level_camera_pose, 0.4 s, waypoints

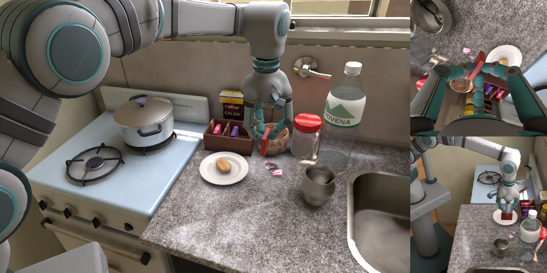R 120 439 619, 0 100 0, -92 1 40, 17, tips 0 -21 179, 14 9 179, -15 9 178. Camera 608, -5 58 81, 100 9 0
R530610405500600500408501540017t500500500i500500500m500500500

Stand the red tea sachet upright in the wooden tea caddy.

R519612444500600500406500533003t500505498i498497499m501497499
